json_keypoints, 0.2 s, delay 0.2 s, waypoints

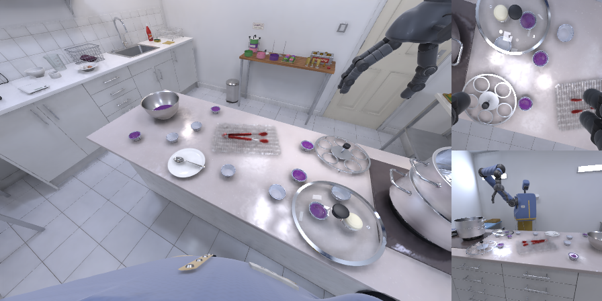R 622 -339 463, 0 0 -100, 9 100 0, 137, tips 0 -81 177, 15 79 179, -15 79 179. Base. Head 10 48. Camera 131 8 666, 66 12 -75, 18 -98 0
{"arm": {"points": [622.3, -338.7, 582.9, 615.0, -416.8, 462.7, 628.9, -260.2, 463.0], "thumb": [0.0, -80.8, 177.1], "index": [15.2, 78.9, 178.6], "middle": [-15.2, 78.9, 178.6]}, "base": [0.0, 0.0, 0.000], "head": [0.181, 0.840]}

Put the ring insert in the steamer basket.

{"arm": {"points": [654.1, -373.6, 532.6, 629.2, -434.8, 412.8, 677.3, -312.8, 412.3], "thumb": [0.0, -70.0, 176.8], "index": [15.2, 60.7, 178.2], "middle": [-15.2, 60.7, 178.2]}, "base": [0.4, 0.0, 0.001]}
